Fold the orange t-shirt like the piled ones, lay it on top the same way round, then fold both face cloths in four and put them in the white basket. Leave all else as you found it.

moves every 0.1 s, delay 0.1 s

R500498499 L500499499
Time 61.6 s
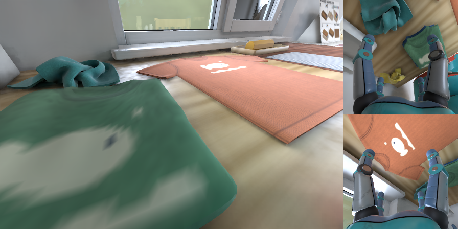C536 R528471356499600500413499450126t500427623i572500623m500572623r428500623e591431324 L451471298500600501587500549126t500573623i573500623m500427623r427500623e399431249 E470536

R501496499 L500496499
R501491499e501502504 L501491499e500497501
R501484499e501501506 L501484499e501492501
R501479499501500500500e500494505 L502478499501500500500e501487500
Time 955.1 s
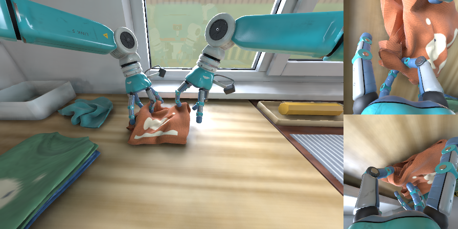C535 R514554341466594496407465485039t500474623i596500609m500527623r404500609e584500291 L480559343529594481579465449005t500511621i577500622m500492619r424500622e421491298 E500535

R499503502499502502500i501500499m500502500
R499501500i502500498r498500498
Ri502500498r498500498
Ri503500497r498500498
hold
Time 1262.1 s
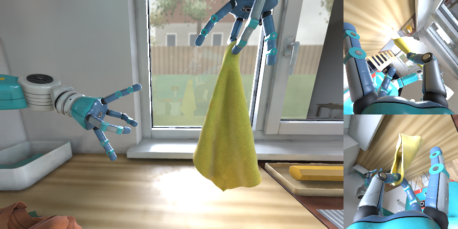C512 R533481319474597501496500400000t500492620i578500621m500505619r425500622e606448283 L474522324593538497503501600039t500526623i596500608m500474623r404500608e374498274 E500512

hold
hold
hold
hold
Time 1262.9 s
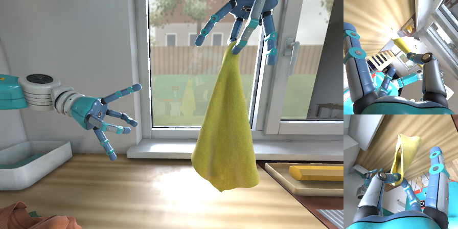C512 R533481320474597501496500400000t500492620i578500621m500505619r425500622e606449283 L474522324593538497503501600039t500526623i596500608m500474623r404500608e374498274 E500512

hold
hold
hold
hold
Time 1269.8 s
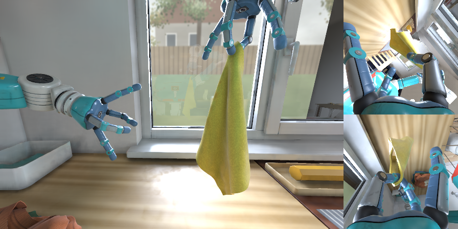C512 R532481320485599501415488449000t500492620i578500621m500505619r425500622e600441282 L474521324593538497503501600039t500526623i596500608m500474623r404500608e374497274 E500512

R499498500498517499500
R499499500499518499500e497494498
R499499499499518499500
R500499499498518499500
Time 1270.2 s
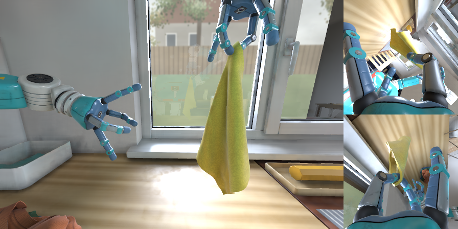C512 R532481321487599502404488474000t500492620i578500621m500505618r425500622e599439281 L474522324593538497503501600039t500526623i596500608m500474623r404500608e374497274 E500512

R500499500498517499500
R499499500498517498500
R499498500498518498500
R500498500499518499500m500482487e497493497
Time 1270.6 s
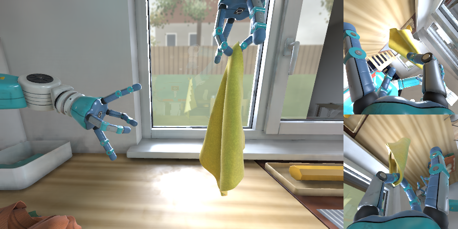C512 R532481321490599502401490500000t500492620i578500621m500504618r425500622e598437281 L474521324593538497503501600039t500526623i596500608m500474623r404500608e374497274 E500512

R500499500499518499500
R499499499499517499500
R499499499498517499500
R500498500498517499500t500513492
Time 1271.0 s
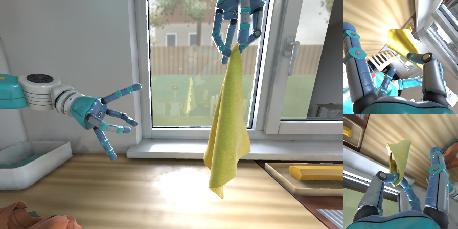C512 R531481321492600502404492527000t500492620i578500621m500504619r425500622e596435281 L474521324593538497503501600039t500526623i596500608m500474623r404500608e374497274 E500512

R500498500499518499500
R499499500499518499500m500482487
R499499500498517499500e495494498
R500499500498518499500
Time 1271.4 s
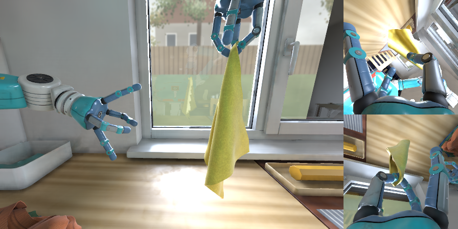C512 R531481322493600501415494552000t500492620i578500621m500504619r425500622e594434280 L474521324593538497503501600039t500526623i596500608m500474623r404500608e374497274 E500512

R500498499499518499500m500481486
R500499499499517499500
R499499500500517499500
R499499500500518499500t500514491
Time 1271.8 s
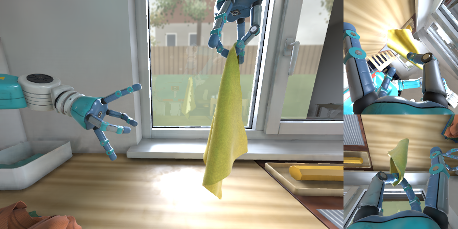C512 R531481322495600500431496572000t500492620i578500621m500504619r425500622e593432280 L474522324593538497503501600039t500526623i596500608m500474623r404500608e374497274 E500512

R499498500500518499500
R500498500499518499500
R500499500499518499500
R500499499500517499500e496494497
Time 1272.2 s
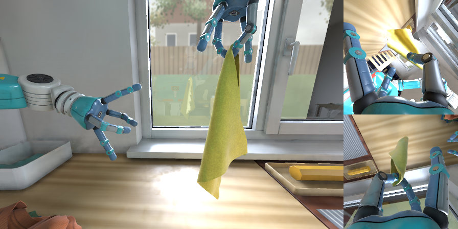C512 R531481322497600501453498588000t500492620i578500621m500504619r425500622e591431279 L474522324593538497503501600039t500526623i596500608m500474623r404500608e374497274 E500512

R499498499500517500500
R500499499500518500500
R500499500500518499500
R500499500500517499500
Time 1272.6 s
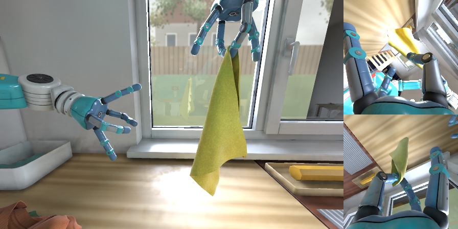C512 R531481322497600501478498598000t500492621i578500621m500505619r425500622e590429278 L474521324593538497503501600039t500526623i596500608m500474623r404500608e374497274 E500512

R499498499500517499500
R499499499499518499500e495494497
R500499500499518499500
R500498500500518500500
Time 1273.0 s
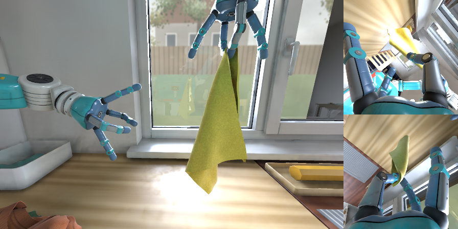C512 R531481323499600500505500600000t500492620i578500621m500505619r425500622e588427278 L474521324593538497503501600039t500526623i596500608m500474623r404500608e374497274 E500512

R500499499500517500500
R500499499500515499500
R500498500500513499500
R500498500500510499500
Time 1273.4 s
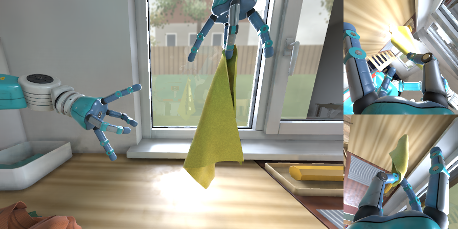C512 R530482323500600500530500595000t500492620i578500621m500505619r425500622e587426277 L474522324593538497503501600039t500526623i596500608m500474623r404500608e374497274 E500512

R500499499500508500500
hold
R500499499500501500500
R500498499
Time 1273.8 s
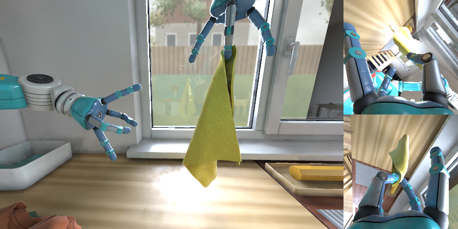C512 R530482323500600500541500591000t500492620i578500621m500504619r425500622e586425277 L474522324593538497503501600039t500526623i596500608m500474623r404500608e374497274 E500512

hold
hold
hold
hold
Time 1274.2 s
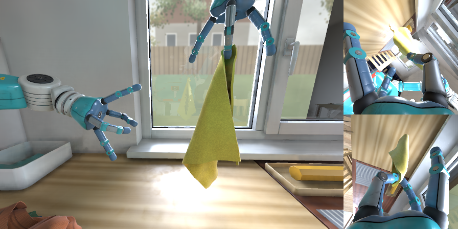C512 R530482323500600500541500591000t500492620i578500621m500504619r425500622e586425277 L474522324593538497503501600039t500526623i596500608m500474623r404500608e374497274 E500512

hold
hold
hold
hold
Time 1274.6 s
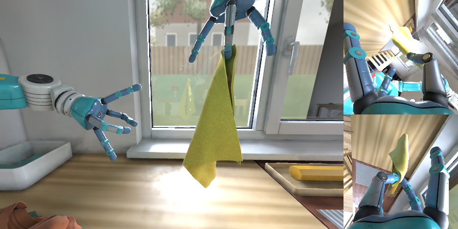C512 R530482323500600500541500591000t500492620i578500621m500504619r425500622e586425277 L474522324593538497503501600039t500526623i596500608m500474623r404500608e374497274 E500512

hold
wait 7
R500499499500502501500 L500499499
R500499500500505501500 L500499498501499500500
R501499501500508502500 L500500498501497499500
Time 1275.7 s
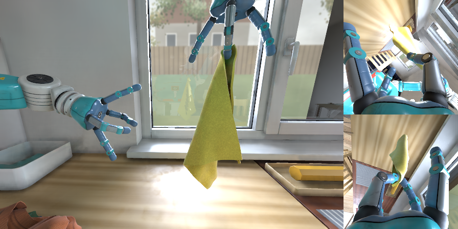C512 R530482323499600500543501590000t500492620i578500621m500504619r425500622e586425277 L474522324593538497503500600039t500526623i596500608m500474623r404500608e374497274 E500512

R501499501499509502500 L500500498500496499500
R501499502499511503500e500499498 L500500497500496499500
R501499503499513503500 L501500497500495499500
R501499502499514503500 L501500497500495499500
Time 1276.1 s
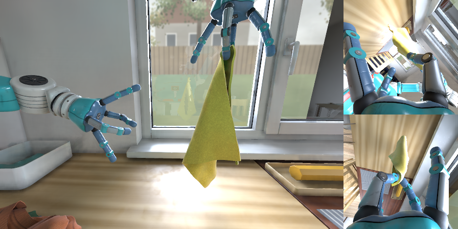C512 R531482324496600499556504583000t500492621i578500621m500505619r425500622e587425277 L474522323593536503497500600039t500526623i596500608m500474623r404500608e373497272 E500512

R501499502500514504500 L501500497500495500500
R501500503500513504500 L501500497501494500500
R501499503499513503500 L501500497501494499500
R501499503499514503500 L500501497500495499500
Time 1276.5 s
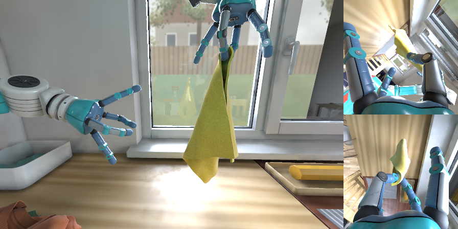C512 R531482326490600499571508570000t500492620i578500621m500504619r425500622e588425276 L475522323593536511489499599039t500526623i596500608m500474623r404500608e371496270 E500512

R501500502499514504500 L501501498500495499500
R501500502499513504500m500481486 L502500497500495499500
R502500503499513503500 L502501497500495500500
R501499503498513504500e502498498 L501501498501495500500
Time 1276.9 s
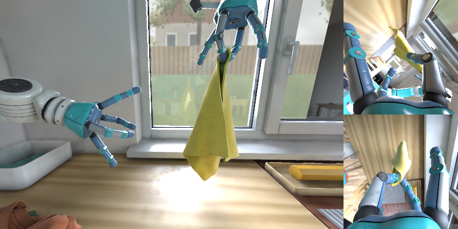C512 R531482327485599500583513554000t500493620i578500621m500503619r425500622e590425276 L475523322592534518481500598039t500526623i596500608m500474623r404500608e369495269 E500512

R501499503497513505500t500514491 L501500498501495499500
R501499502497512505500 L501500497500496499500
R501500502496512506500 L502501497500496500500
R501500503496512506500 L502500498500495500500
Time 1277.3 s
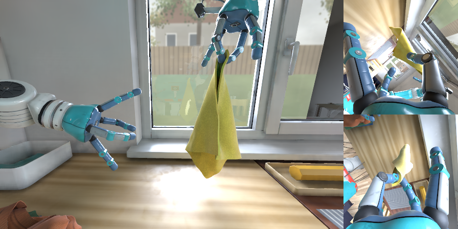C512 R532483329477597499591521536000t500493620i578500621m500503619r425500622e591426275 L476525322591534524474500597039t500526623i596500608m500474623r404500608e369493269 E500512

R501500503495512506500 L502500498501495499500
R502500504496512506500m500480485e510510504 L502500498501496499500
R501499504496512506500e511511504 L502501498500496500500
R501500503496512506500e511511504 L503500498500496500500
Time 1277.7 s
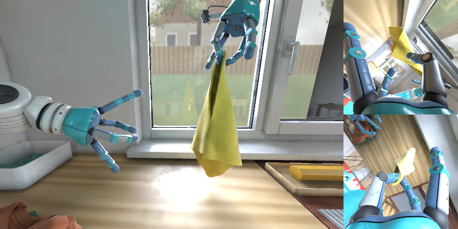C512 R532483331468595497593532518000t500492621i578500621m500504619r425500622e595428276 L477525321589533531468499595039t500526623i596500608m500474623r404500608e369489270 E500512

R501499502496512506500 L503500498500495500500
R501500502495511506500e509509502 L503501497500495499500
R501500503495511506500 L503500497500496499500
R501500503496512506500 L503501498500496500500
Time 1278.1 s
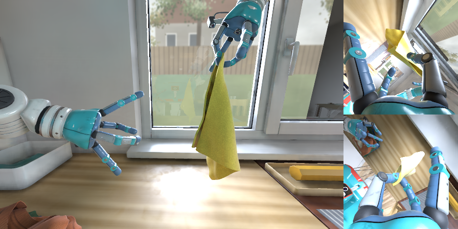C512 R532484332459591497591541499000t500492621i578500621m500504619r425500622e599433277 L478526321587532537461500592039t500526623i596500608m500474623r404500608e371481273 E500512

R501499503496512506500e510507500 L503500498501495500500
R501500502495512506500 L503501498501495500500
R501500503495512506500t500515490e510509500 L503501498500496500500
R500500502496510505500 L502501498500496500500
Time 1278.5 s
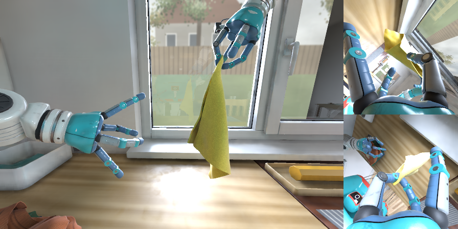C512 R532484334450587499585549479000t500492621i578500621m500504619r425500622e603436277 L479527320585531543455499589039t500526623i596500608m500474623r404500608e374475277 E500512

R501500502497509504500 L502500498500497500500
R501499501498507504500 L502499499501498500500
R501499500498505503500 L502499499500498500500
hold
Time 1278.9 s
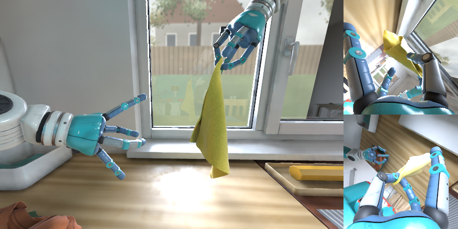C512 R533485335445583502578553467000t500492621i578500621m500504619r425500622e606438277 L480528320583531546451499587039t500526623i596500608m500474623r404500608e376474279 E500512

L500499499
hold
hold
hold
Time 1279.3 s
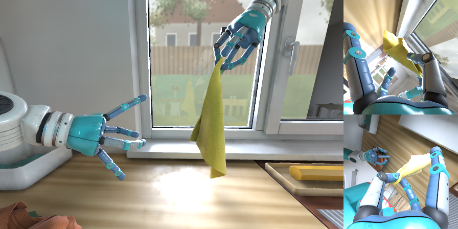C512 R533485335444583502578553466000t500492621i578500621m500504619r425500622e606438277 L480528320583531547451500587039t500526623i596500608m500474623r404500608e377473279 E500512

hold
hold
hold
hold
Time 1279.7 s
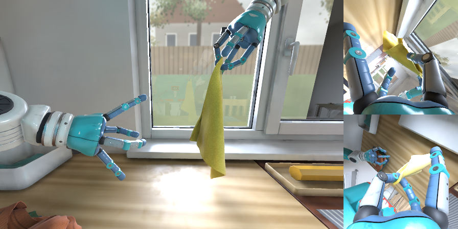C512 R533485335444583502578553466000t500492621i578500621m500504619r425500622e606438277 L480528320583531547451500587039t500526623i596500608m500474623r404500608e377473279 E500512

hold
hold
hold
hold
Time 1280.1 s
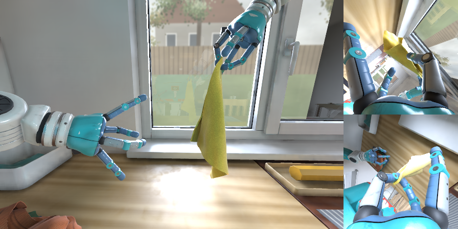C512 R533485335444583502578553466000t500492621i578500621m500504619r425500622e606438277 L480528320583531547451500587039t500526623i596500608m500474623r404500608e377473279 E500512

hold
hold
hold
hold
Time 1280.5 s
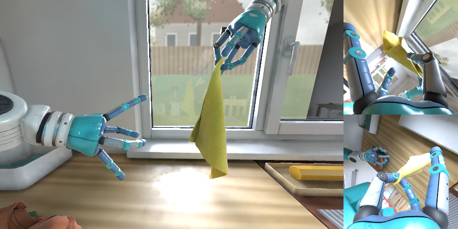C512 R533485335444583502578553466000t500492621i578500621m500504619r425500622e606438277 L480528320583531547451500587039t500526623i596500608m500474623r404500608e377473279 E500512

hold
hold
hold
hold
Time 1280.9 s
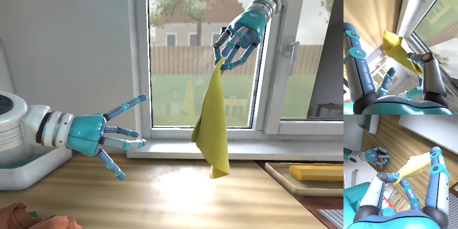C512 R533485335444583502578553466000t500492621i578500621m500504619r425500622e606438277 L480528320583531547451500587039t500526623i596500608m500474623r404500608e377473279 E500512

hold
hold
hold
hold
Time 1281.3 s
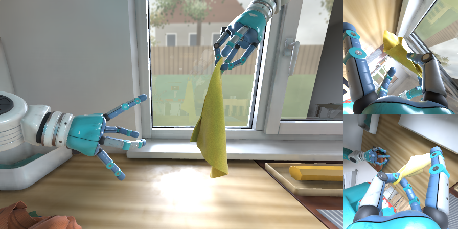C512 R533485335444583502578553466000t500492621i578500621m500504619r425500622e606438277 L480528320583531547451500587039t500526623i596500608m500474623r404500608e377473279 E500512

hold
hold
hold
hold
hold
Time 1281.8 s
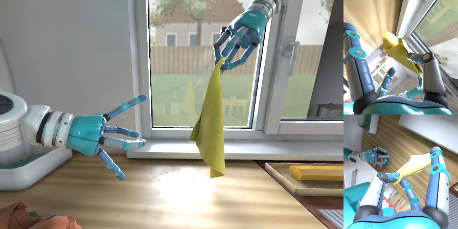C512 R533485335444583502578553466000t500492621i578500621m500504619r425500622e606438277 L480528320583531547451500587039t500526623i596500608m500474623r404500608e377473279 E500512

hold
hold
hold
hold
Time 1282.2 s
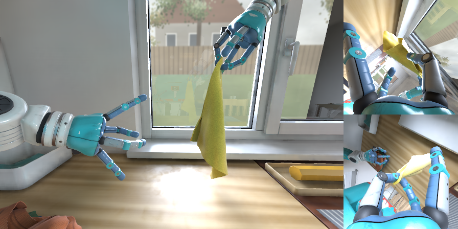C512 R533485335444583502578553466000t500492621i578500621m500504619r425500622e606438277 L480528320583531547451500587039t500526623i596500608m500474623r404500608e377473279 E500512

hold
hold
hold
hold
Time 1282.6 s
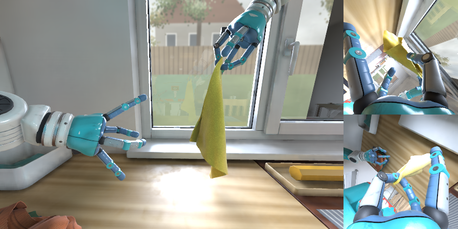C512 R533485335444583502578553466000t500492621i578500621m500504619r425500622e606438277 L480528320583531547451500587039t500526623i596500608m500474623r404500608e377473279 E500512

hold
hold
hold
hold
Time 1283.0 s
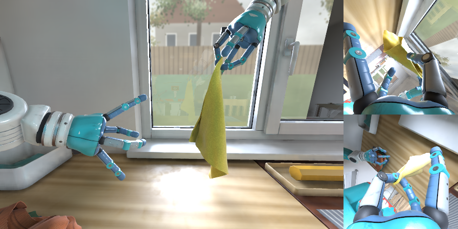C512 R533485335444583502578553466000t500492621i578500621m500504619r425500622e606438277 L480528320583531547451500587039t500526623i596500608m500474623r404500608e377473279 E500512

hold
hold
hold
hold
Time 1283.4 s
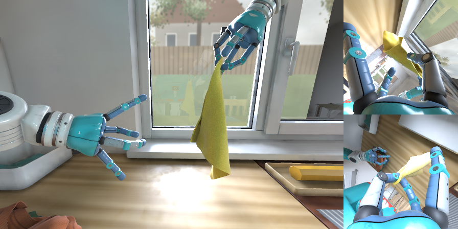C512 R533485335444583502578553466000t500492621i578500621m500504619r425500622e606438277 L480528320583531547451500587039t500526623i596500608m500474623r404500608e377473279 E500512

hold
hold
hold
hold
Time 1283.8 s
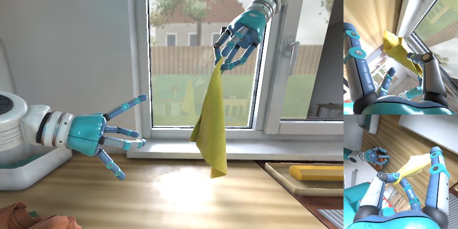C512 R533485335444583502578553466000t500492621i578500621m500504619r425500622e606438277 L480528320583531547451500587039t500526623i596500608m500474623r404500608e377473279 E500512

hold
hold
hold
hold
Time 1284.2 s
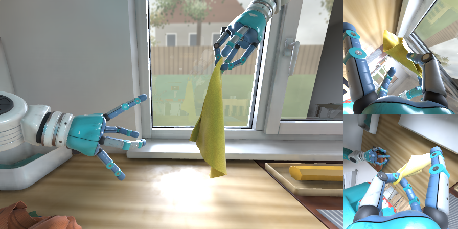C512 R533485335444583502578553466000t500492621i578500621m500504619r425500622e606438277 L480528320583531547451500587039t500526623i596500608m500474623r404500608e377473279 E500512

hold
hold
hold
hold
hold
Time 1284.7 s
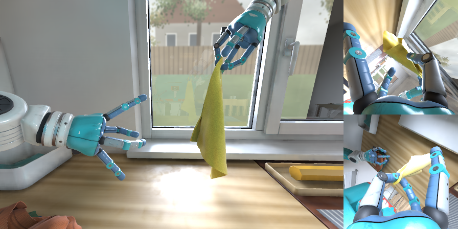C512 R533485335444583502578553466000t500492621i578500621m500504619r425500622e606438277 L480528320583531547451500587039t500526623i596500608m500474623r404500608e377473279 E500512

hold
hold
hold
hold
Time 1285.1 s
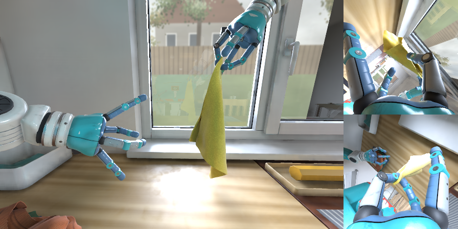C512 R533485335444583502578553466000t500492621i578500621m500504619r425500622e606438277 L480528320583531547451500587039t500526623i596500608m500474623r404500608e377473279 E500512

hold
hold
hold
L504499501
L509499504t500497499m500504499r501500501e510499509
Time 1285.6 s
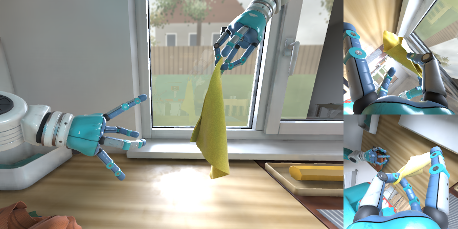C512 R533485335444583502578553466000t500492621i578500621m500504619r425500622e606438277 L480528320583531547451500587039t500526623i596500608m500474623r404500608e377473279 E500512

L513500506t500499500m500499500r499500500e514499512
L516501508t500495498i499500501m500506498r501500501e517500514
L520501510t500500501i499500500m500500501r500500499
L523501511501499500500t500497499i499500501m500505499r501500501
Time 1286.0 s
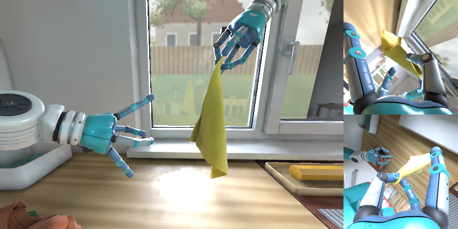C512 R533484335444583502578553466000t500492621i578500621m500504619r425500622e606438277 L486528323583531547451500587035t500524622i596500609m500476622r404500608e382473283 E500512

L524501512t500501501i500500499m500499501r499500499
L524502512t500496499i501500499m500505499r499500499
L524501512t500502501i502500498m500498501r498500498
L523501511t500497499i502500498m500505499r499500499
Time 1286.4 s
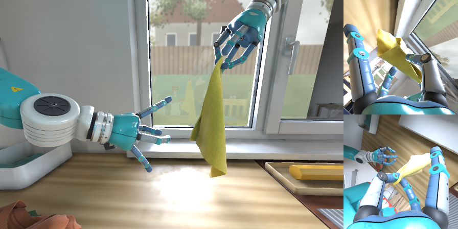C512 R533484335444583502578553466000t500492621i578500621m500504619r425500622e606438277 L496529328583531547450499587030t500522622i594500611m500479622r406500610e392474290 E500512

L521501510t500501501i503500497m500498501r497500497
L517501509m500499500r497500498e518501508
L513500507t500501501i502500498m500498501r497500497e515501506
L510499504e511502504
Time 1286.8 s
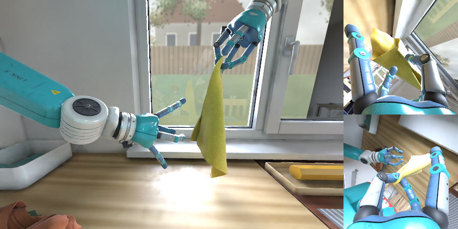C512 R533484335444583502578553466000t500492621i578500621m500504619r425500622e606438277 L505530333582531547450499587029t500522623i593500611m500479622r406500611e401475294 E500512

L505499501r499500499e506503502
L502499500i502500498e503502501
Le500501500
Li502500498
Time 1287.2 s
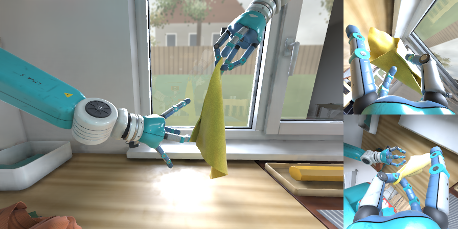C512 R533485335444583502578553466000t500492621i578500621m500504619r425500622e606438277 L508531334582531548450499587031t500522623i592500612m500478623r404500608e404477296 E500512

Li504500496
hold
L502499500
L504499501t500498499m500501499
L506500502500500499500t500499500i503500497m500501500
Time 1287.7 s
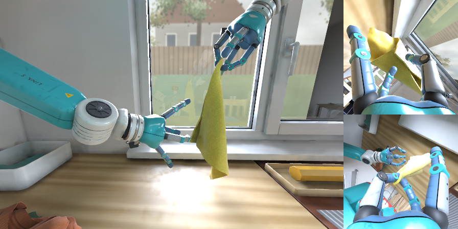C512 R533485335444583502578553466000t500492621i578500621m500504619r425500622e606438277 L508532335582531548450499587031t500522623i592500612m500478623r404500609e404477296 E500512

L508500503i504500496
L510501505t500496498i504500497m500505498r501500501
L511501506t500499500i505500496m500500501r499500500
L512502505i503500497m500500501e513500504
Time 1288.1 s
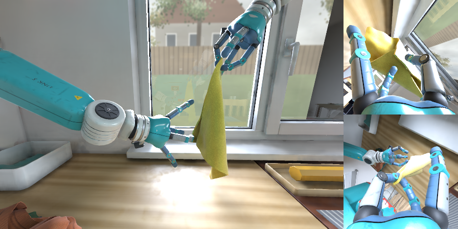C512 R533485335444583502578553466000t500492621i578500621m500504619r425500622e606438277 L511532337583530548450500587027t500520623i592500612m500480623r404500609e407479297 E500512

L511501505i502500498e514500504
L510501505e511502503
L509501505i503500497e509503502
L507500503499500500500e509502502
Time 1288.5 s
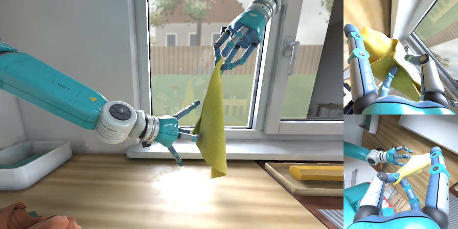C512 R533485335444583502578553466000t500492621i578500621m500504619r425500622e606438277 L516533339583530548450500587027t500520623i594500611m500480624r405500609e412479298 E500512

L505499502e505501501
Le501502500
hold
hold
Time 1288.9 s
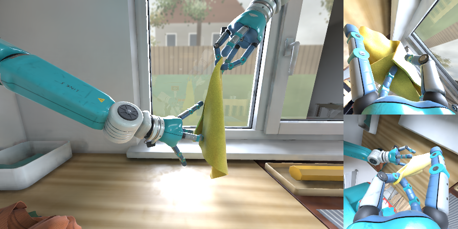C512 R533485335444583502578553466000t500492621i578500621m500504619r425500622e606438277 L519534340583531547450501587027t500520623i594500611m500480624r405500609e415480298 E500512

hold
hold
hold
hold
